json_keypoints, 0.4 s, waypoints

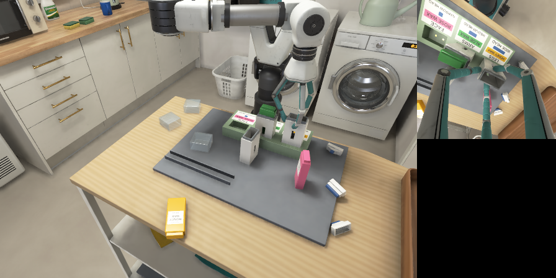R 313 195 131, -1 4 -100, -6 100 4, 34, tips 0 -20 198, 21 13 199, -22 13 199. Base. Camera 989 346 601, -63 -44 -64, -55 83 -3
{"arm": {"points": [313.8, 190.7, 250.8, 314.5, 168.2, 129.9, 311.4, 221.9, 131.9], "thumb": [0.0, -20.4, 197.6], "index": [20.9, 12.6, 198.8], "middle": [-21.6, 12.8, 198.6]}, "base": [0.0, 0.0, 0.000]}

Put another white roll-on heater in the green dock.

{"arm": {"points": [314.3, 191.3, 234.4, 314.6, 176.4, 113.7, 312.3, 215.1, 115.2], "thumb": [0.0, -14.9, 196.6], "index": [-6.5, 4.9, 189.3], "middle": [5.9, 5.3, 189.1]}}
